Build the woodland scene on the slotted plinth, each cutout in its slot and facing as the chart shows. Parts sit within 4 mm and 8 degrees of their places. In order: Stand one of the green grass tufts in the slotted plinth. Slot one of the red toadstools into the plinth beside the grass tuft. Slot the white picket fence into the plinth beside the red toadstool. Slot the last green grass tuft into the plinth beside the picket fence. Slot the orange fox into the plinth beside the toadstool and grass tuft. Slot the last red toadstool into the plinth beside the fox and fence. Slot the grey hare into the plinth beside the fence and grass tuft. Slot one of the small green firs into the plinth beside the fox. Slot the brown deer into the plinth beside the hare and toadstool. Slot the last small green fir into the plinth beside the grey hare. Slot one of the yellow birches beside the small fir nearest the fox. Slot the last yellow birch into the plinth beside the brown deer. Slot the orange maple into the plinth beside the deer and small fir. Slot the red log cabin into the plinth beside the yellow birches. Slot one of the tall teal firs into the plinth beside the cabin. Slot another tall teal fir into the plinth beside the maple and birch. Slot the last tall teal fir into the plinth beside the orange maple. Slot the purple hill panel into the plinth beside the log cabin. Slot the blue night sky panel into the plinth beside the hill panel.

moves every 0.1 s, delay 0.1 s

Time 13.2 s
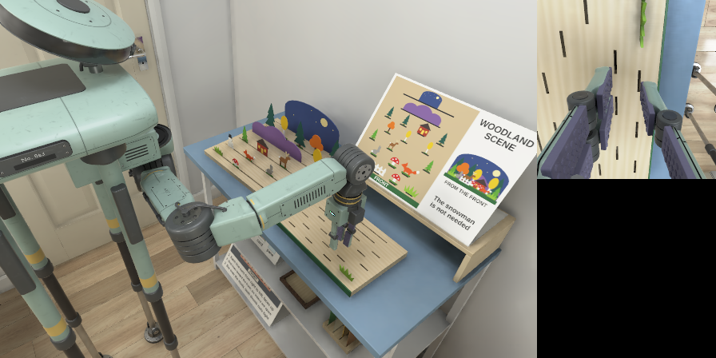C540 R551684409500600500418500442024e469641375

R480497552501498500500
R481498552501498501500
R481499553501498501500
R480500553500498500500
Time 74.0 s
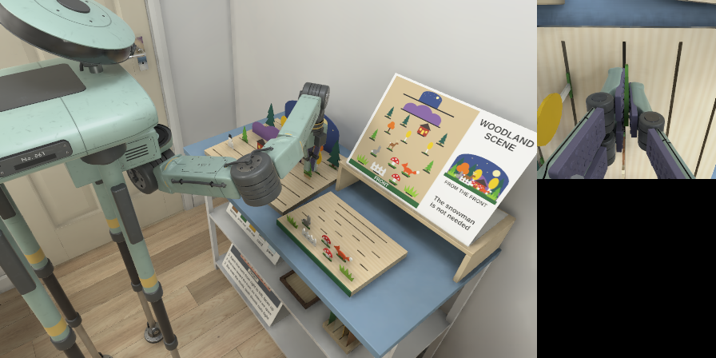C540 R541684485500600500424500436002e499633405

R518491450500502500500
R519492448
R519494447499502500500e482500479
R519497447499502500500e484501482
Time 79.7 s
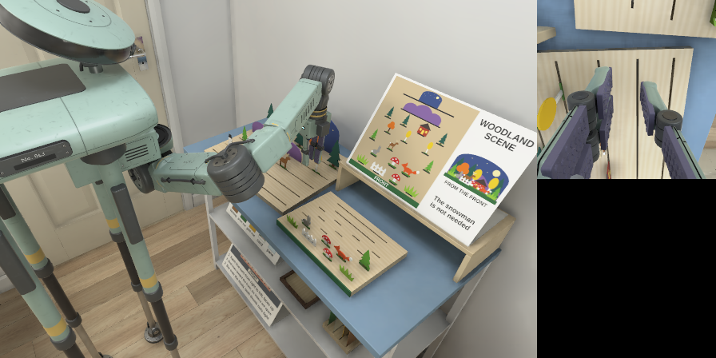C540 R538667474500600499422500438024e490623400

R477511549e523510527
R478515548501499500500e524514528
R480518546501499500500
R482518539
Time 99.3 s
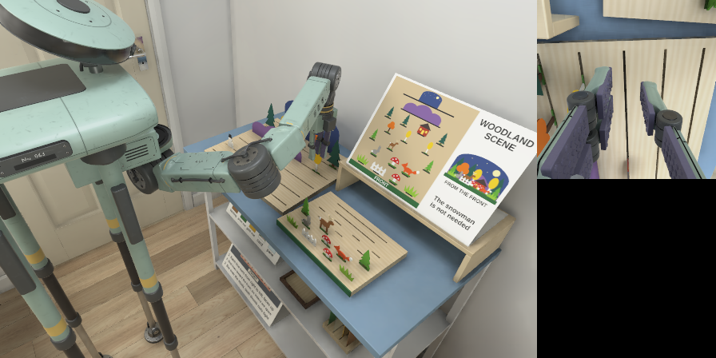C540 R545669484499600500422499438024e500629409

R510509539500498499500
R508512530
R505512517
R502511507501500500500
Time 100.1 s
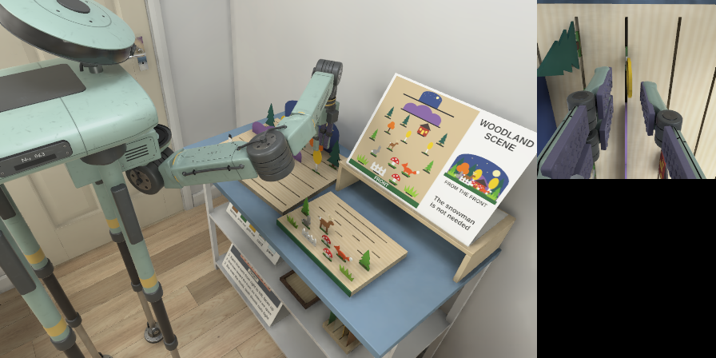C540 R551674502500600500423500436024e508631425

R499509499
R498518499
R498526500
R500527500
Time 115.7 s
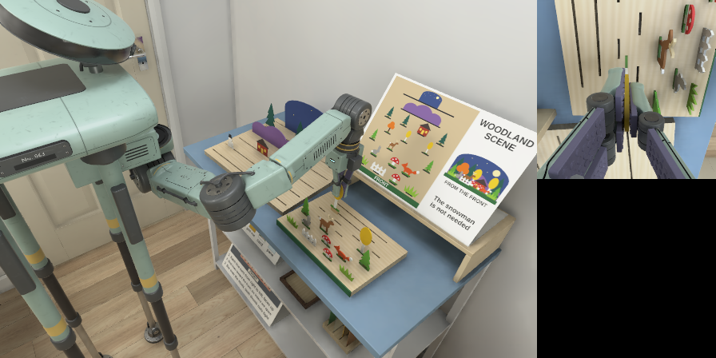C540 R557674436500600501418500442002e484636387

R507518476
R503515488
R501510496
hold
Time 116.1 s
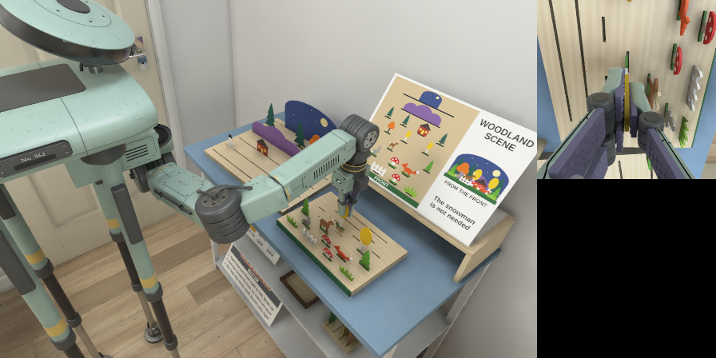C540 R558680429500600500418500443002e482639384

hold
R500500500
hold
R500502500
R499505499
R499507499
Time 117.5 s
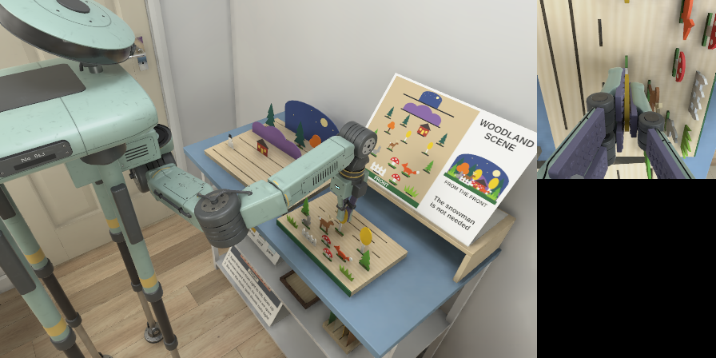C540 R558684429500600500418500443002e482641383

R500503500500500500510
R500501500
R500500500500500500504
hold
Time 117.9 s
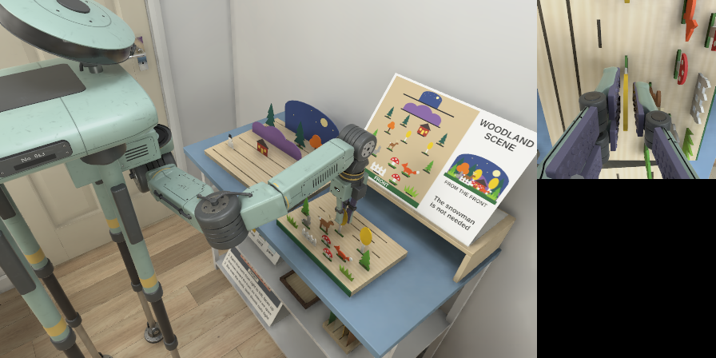C540 R558685429500600500418500443015e482642383

R500498500
R500490500500500500503
R500480500
R500470501
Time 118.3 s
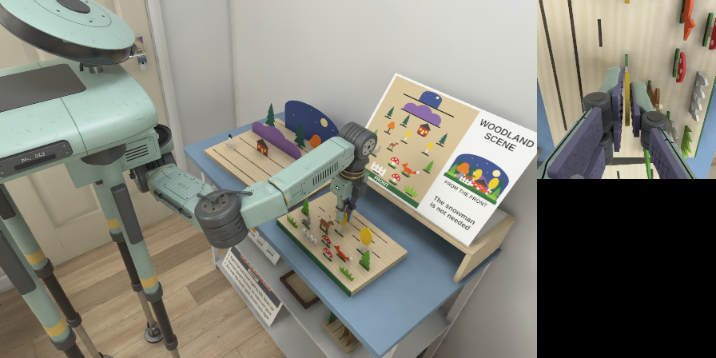C540 R558683429500600500418500443008e482641383

R500466504
R499470517
R497477532500500500511
R496485545500499500500
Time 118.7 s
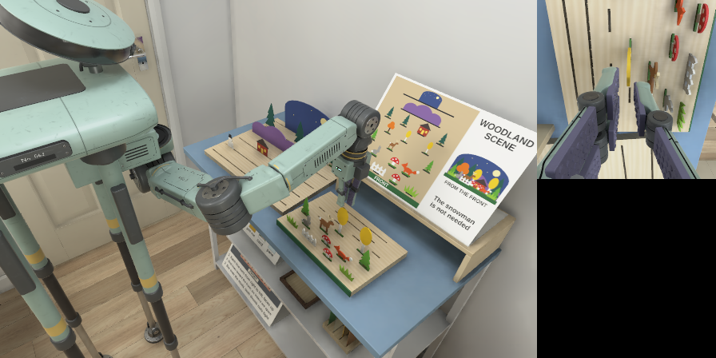C540 R558670433500600501418500443013e483635386

R496490552
R496493556500498500500
R495496556
R495498557500498500500
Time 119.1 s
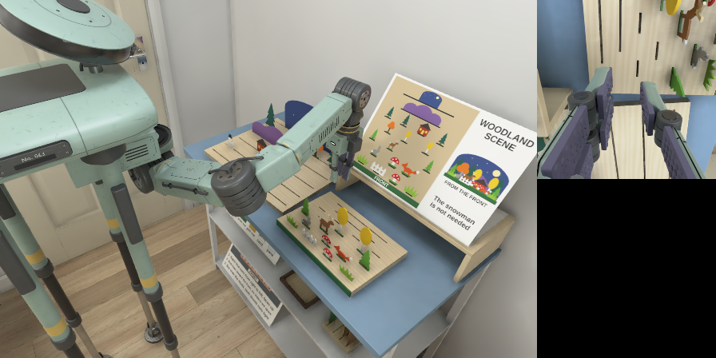C540 R557666455500600500419500441023e490631395

R495499555
R495500556500498500500
R496501556
R496502555501498500500
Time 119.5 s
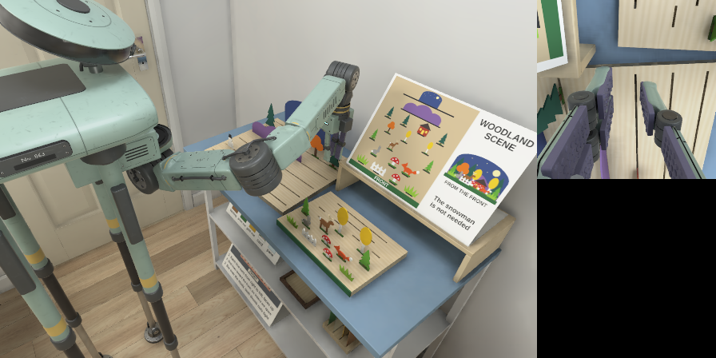C540 R555666478500600499421499439023e499628409

R496503555501498499500
R496505554501498499500
R495506556
R495508554500498500500
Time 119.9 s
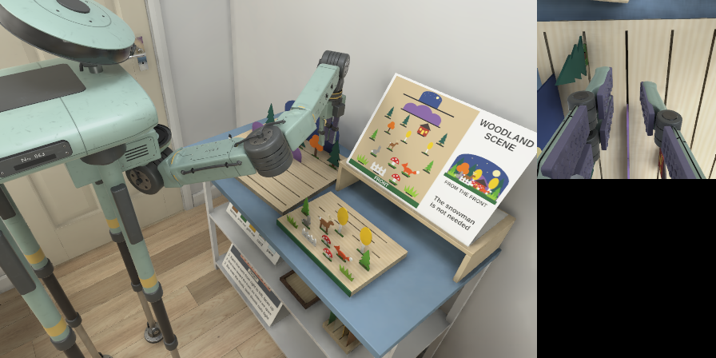C540 R554667501500600500422500437023e506628425

R496510552
R497512544
R497513535
R498512521
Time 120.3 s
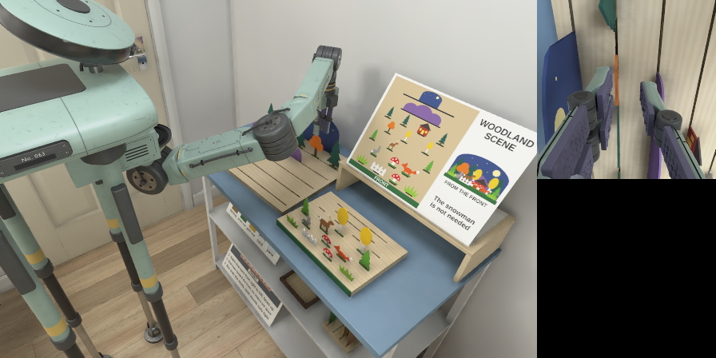C540 R552672521500600499423499436023e511629442

R499511510
R500507503
hold
hold
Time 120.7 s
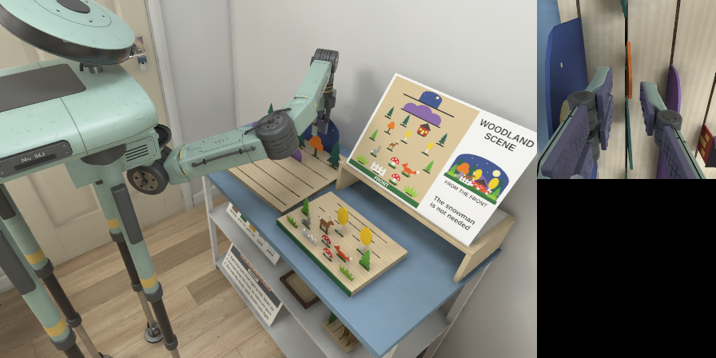C540 R552675526500600500423500436023e512631446

hold
hold
R500509499
R499518499500499500500
R500527499
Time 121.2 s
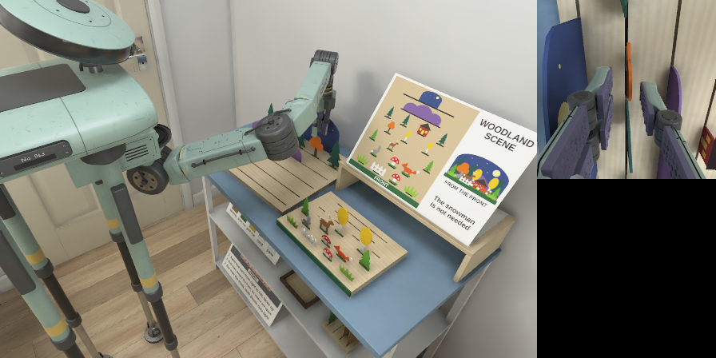C540 R552679525500600500424500436023e513633445

R500528500
R501522500
R501512500
R500505500
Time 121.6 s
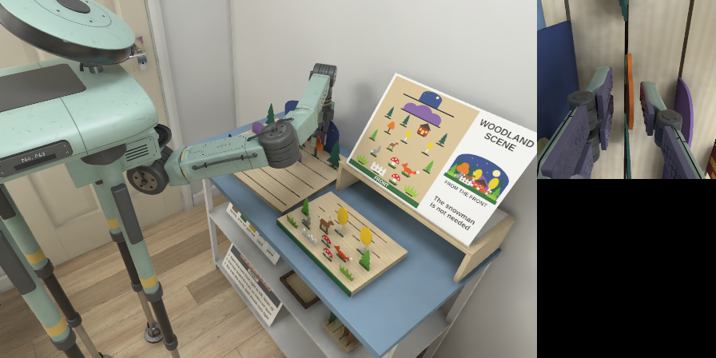C540 R552688525500600500424500435023e514637444

R500502500
hold
R500500500500500500476
hold
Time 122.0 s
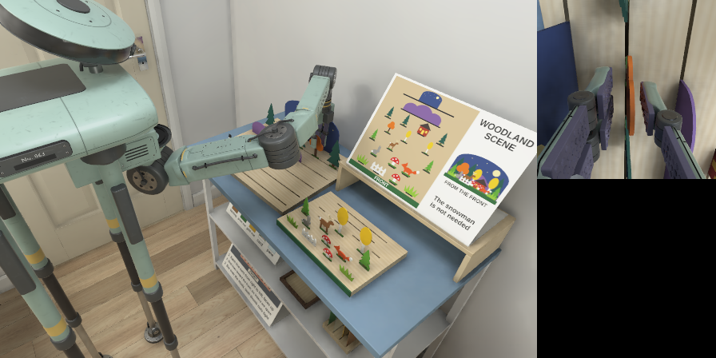C540 R552688525500600500424500435023e514637444

hold
hold
hold
hold
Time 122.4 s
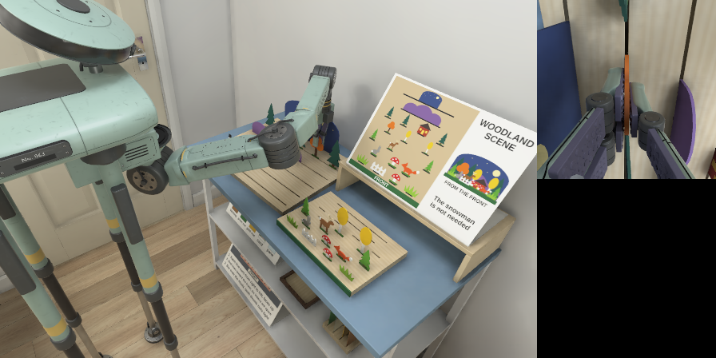C540 R552688525500600500424500435003e514637444

hold
hold
R500498500
R500491500
R500483500
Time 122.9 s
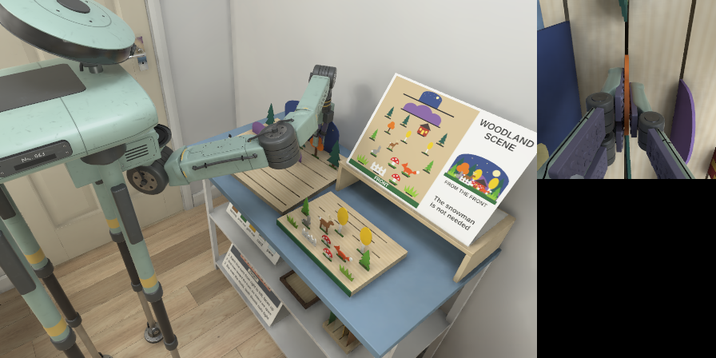C540 R552688525500600500424500435002e514637444

R500477500
R500476500
R500484500
hold
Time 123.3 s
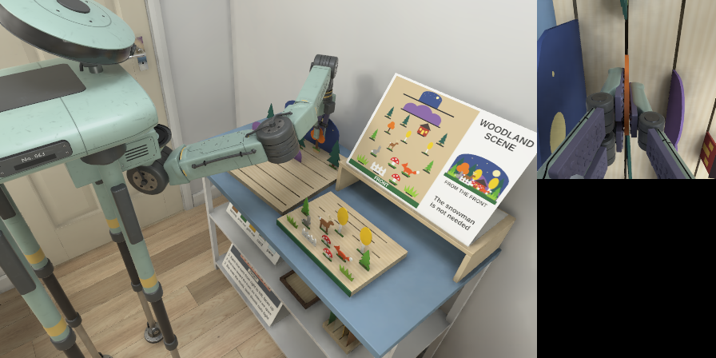C540 R552678525500600500424500435002e513633445

hold
R500500500
R500499499
R500497491
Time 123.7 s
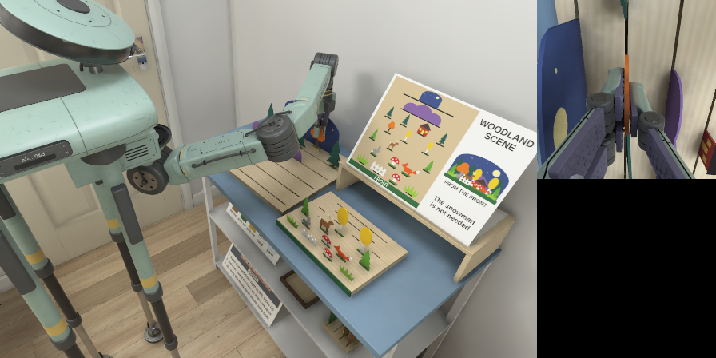C540 R552678525500600500424500435002e513633446

R500495479
R499492464501501500500
R498490454501502500500e491493458
R498490447500502501500e487492454
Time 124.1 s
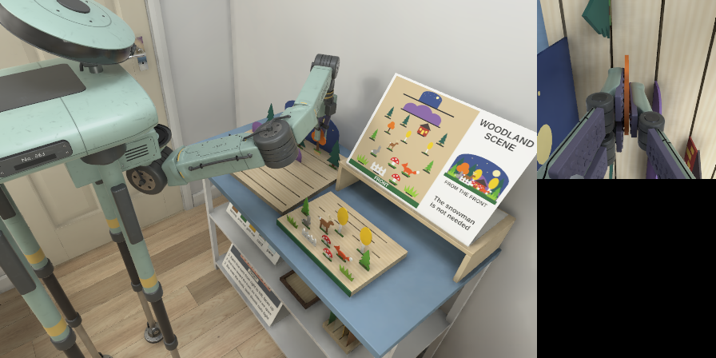C540 R552676515501600501423501436002e511632438

R498492444499502501500
R498495444499502501500
R498497442499502501500
R498498443500502501500
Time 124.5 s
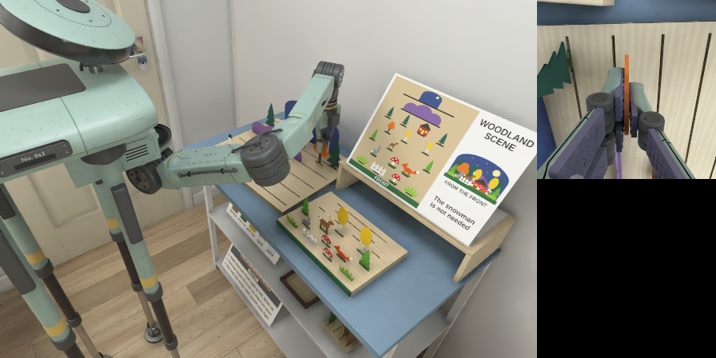C540 R550673492501600501421501438002e505629418

R498500444500503501500
R498502442
R498503443499502500500
R499506443499502500500
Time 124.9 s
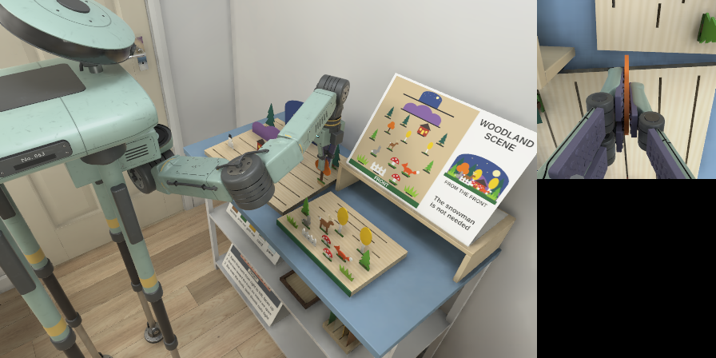C540 R549673465501600501419501441002e492632397

R498509448
R498513455500501501500
R499514466
R500514480
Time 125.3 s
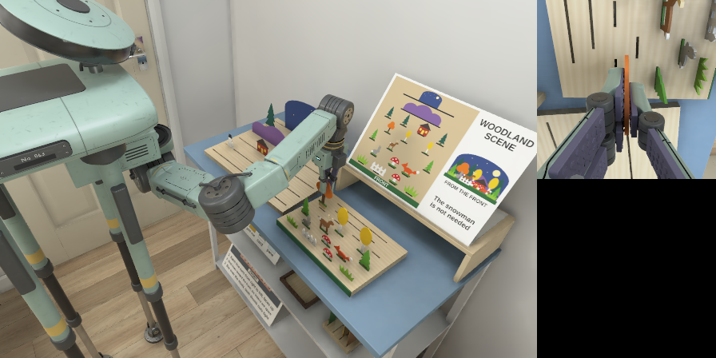C540 R548678446500600501418501442002e483636386

R500513491
R500508498
hold
hold
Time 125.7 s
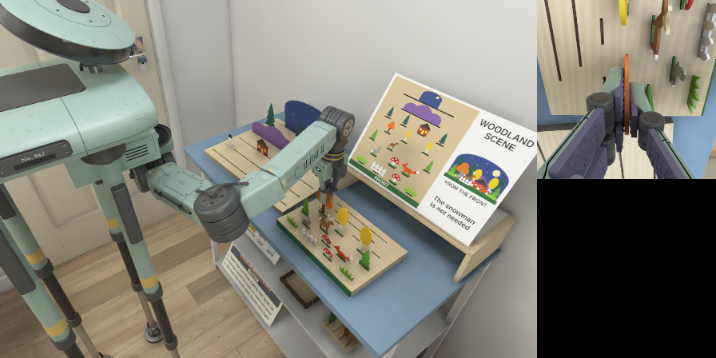C540 R548681444500600501418500442002e482638384

R499503500
R499506500
R499507500
R500505500
R500503500
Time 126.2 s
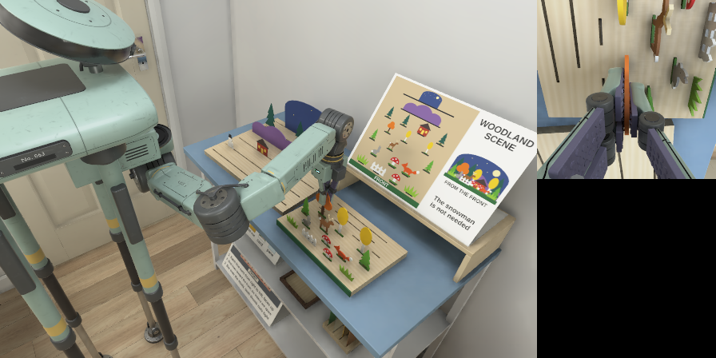C540 R547683444500600501418500442002e482639384

hold
hold
hold
R500504500
R500508500
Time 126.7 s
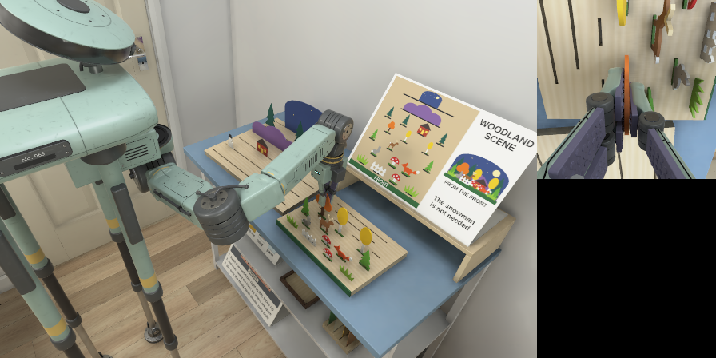C540 R547684444500600501418500442002e482639384

R500507500
R500504500500501500510
hold
hold
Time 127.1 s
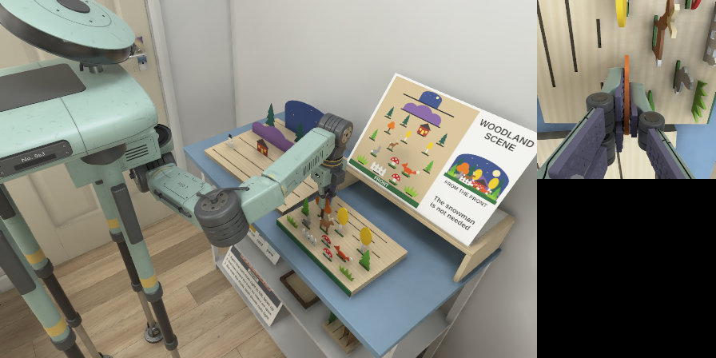C540 R547686444500600501418500443003e482640383

hold
R500498500
R500490500
R500479500
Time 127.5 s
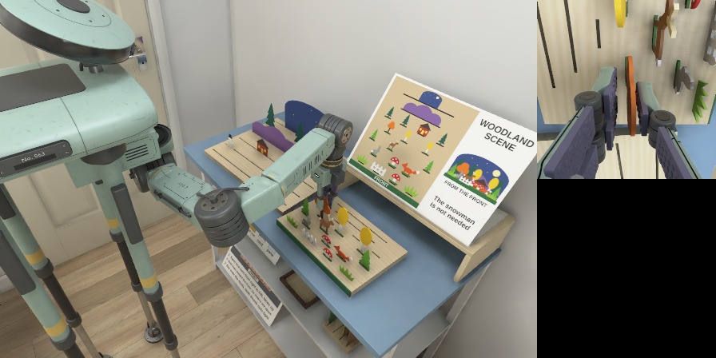C540 R547686444500600501418500443016e482640383

R500469501
R498466504
R492471515500499500497
R485480528500499500508
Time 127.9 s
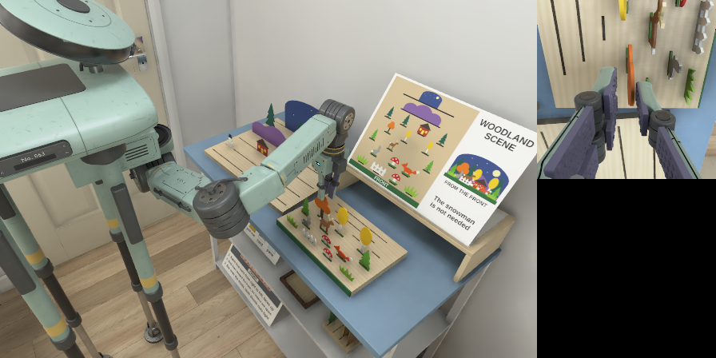C540 R547675445500600501418500443016e482635385

R479489540
R475493547500499500500
R473497551500498500500
R473499551e513486522
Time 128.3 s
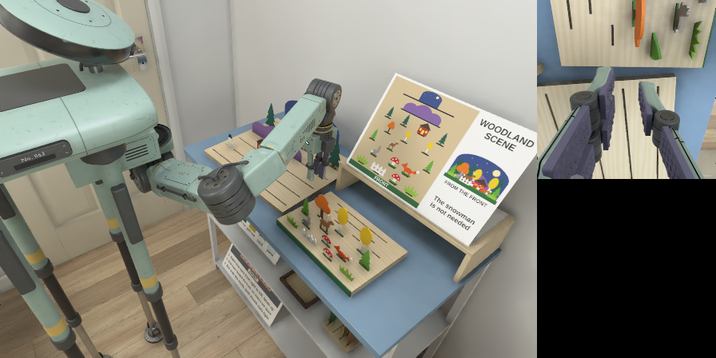C540 R538669462500600500419500442024e487629392

R474502550500499500500
R473503549500498500500
R473504550
R474505549501498501500
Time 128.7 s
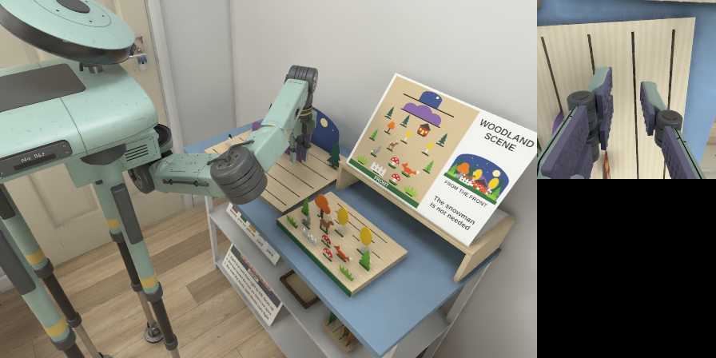C540 R529669481501600500420500440024e492625400

R474506550501498501500e525507534
R474507550501498500500e525510537
R474509551501498500500
R474510549
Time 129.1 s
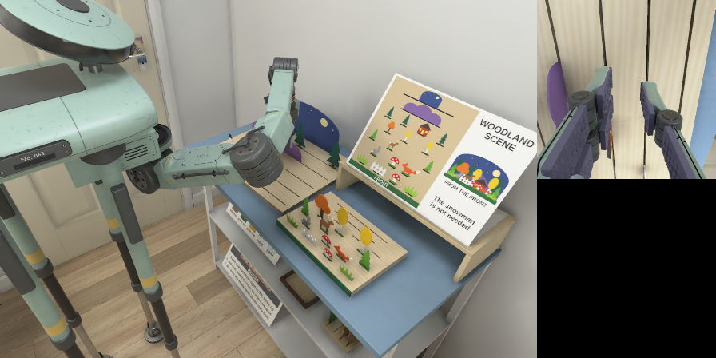C540 R517672505500600500422500437024e503625419

R474511548500499500500e517505544
R476514545500499500500e518514544
R480515539501499500500e514513537
R484515530501499500500
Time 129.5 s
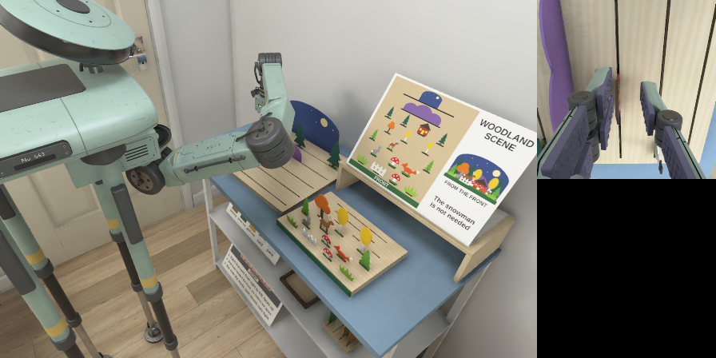C540 R507678524500600499423500436024e510628437

R490514519
R495512509
hold
R500502500
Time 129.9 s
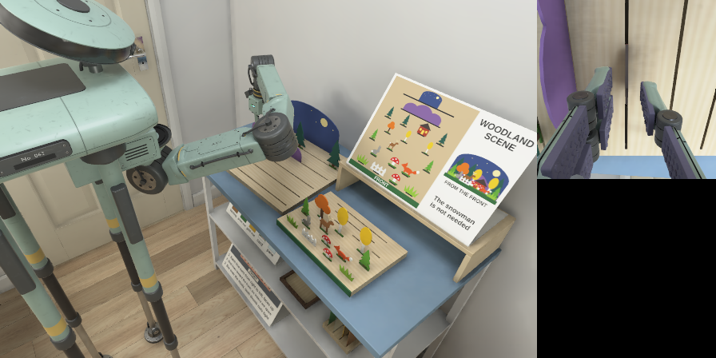C540 R503683532500600500424500436024e511630442

hold
hold
R500508500
R500516500
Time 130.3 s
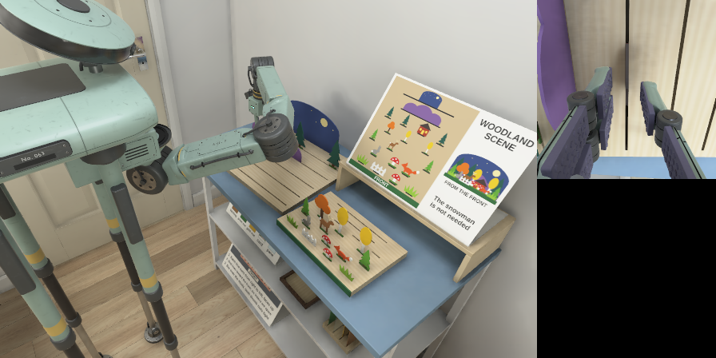C540 R503683531500600500424500436024e511630442

R500523500
R500524500
R499519499
R500511500
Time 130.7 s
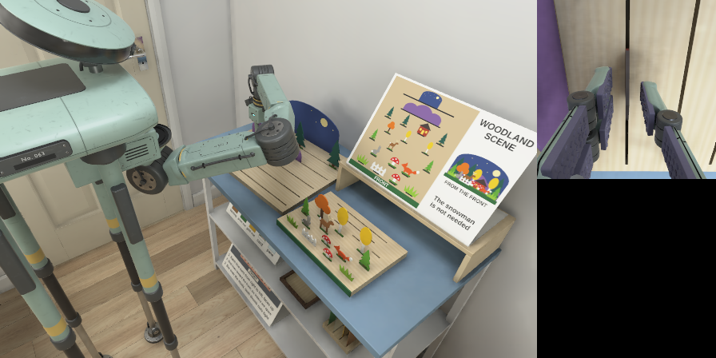C540 R503693531500600500423500436024e513634442

R500505500
hold
hold
R500500500500500500476
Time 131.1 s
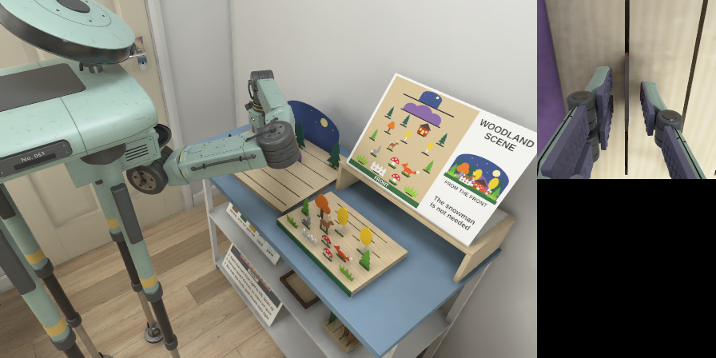C540 R503695531500600500423500436024e513635442

hold
hold
hold
hold
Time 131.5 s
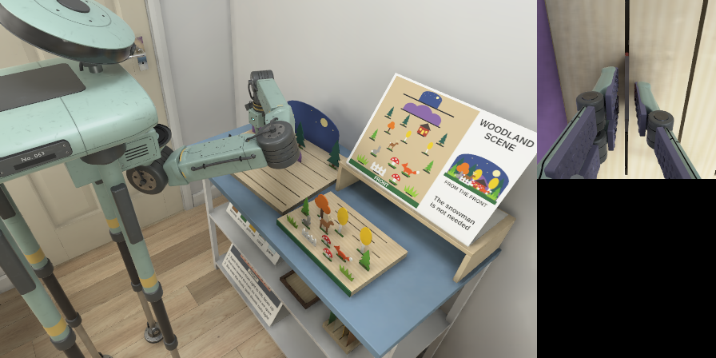C540 R503695532500600500423500436010e513635442

hold
hold
hold
R500498500
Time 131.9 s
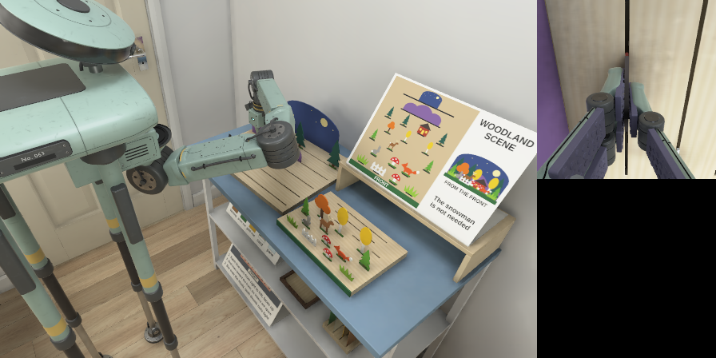C540 R503695532500600500423500436002e513635442

R500491500
R500483499
R500477499
R500476500
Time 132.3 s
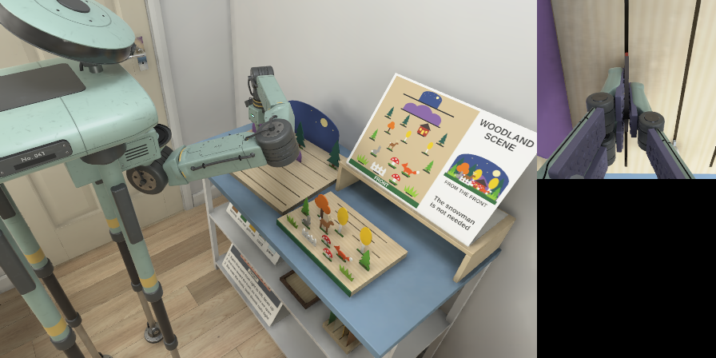C540 R503690531500600500424500436002e512633441

R500484501
hold
R500500500
hold
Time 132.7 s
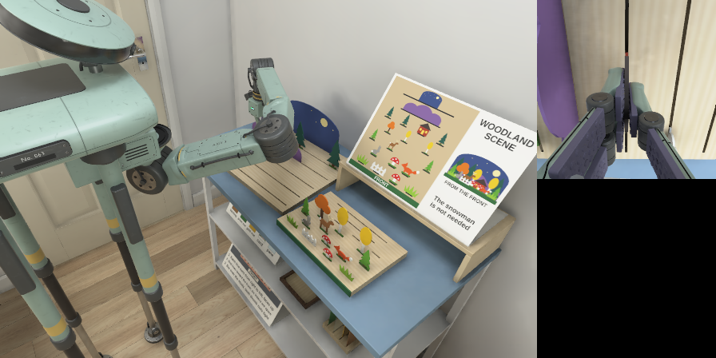C540 R503685531500600500424500436002e511630442

hold
hold
R505499492
R512497483
R519494471
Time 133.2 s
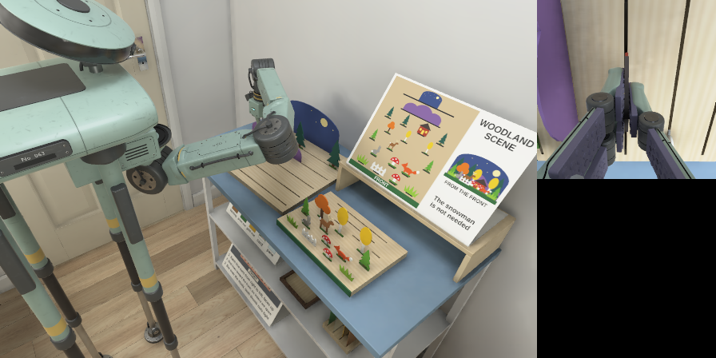C540 R504684529500600500423500436002e511630440

R524493462500501500500
R528492456
R530493455500501501500
R530494455
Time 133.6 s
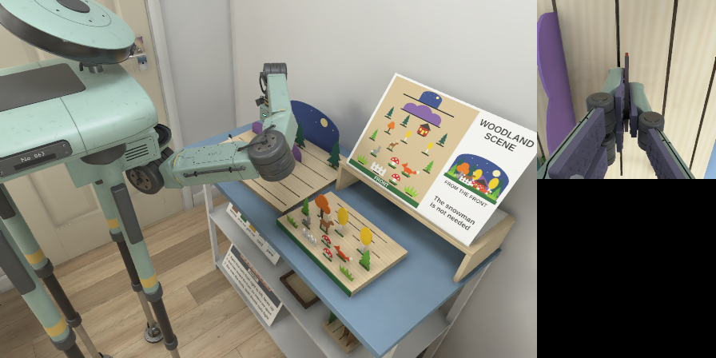C540 R514681513500600501423501436002e508632425

R531495453499501500500
R531496453499502499500
R530498454
R531498453499502500500
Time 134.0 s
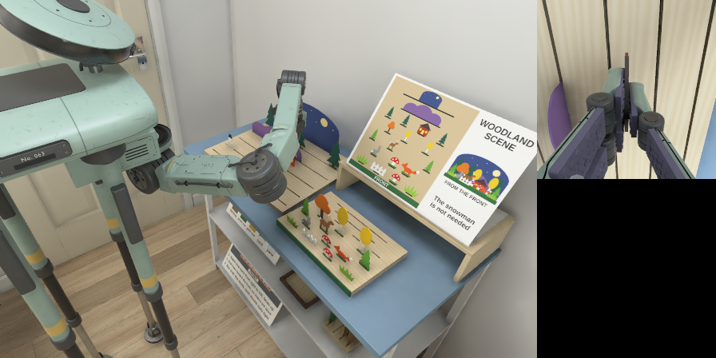C540 R527679494500600501422501438002e503635410

R531498453
R530499454500501500500
R530500454500501499500e481492479
R531500454499502499500e481488482
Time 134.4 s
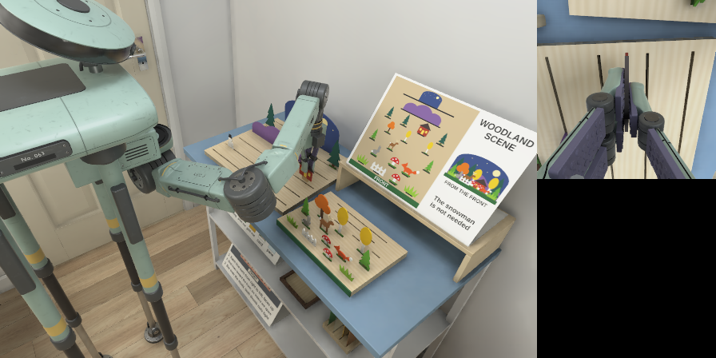C540 R539679474499600501421500439002e496638398

R530500453e485495485
R530502454500502500500e490505487
R530503454
R530503455
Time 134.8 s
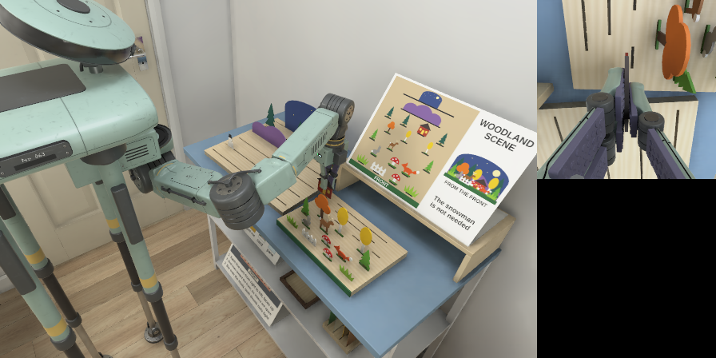C540 R553679452499600501419500441002e489637391

R530505454499501499500
R529507456
R529509457499501499500
R524510464
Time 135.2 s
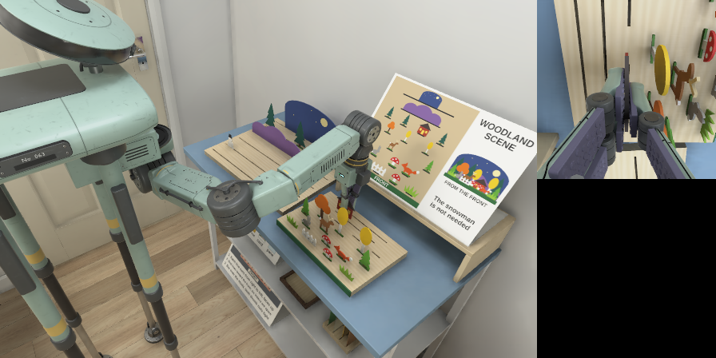C540 R563681435500600501418500442002e488639389

R519512472
R512512484
R505512494
R501508500500500500500
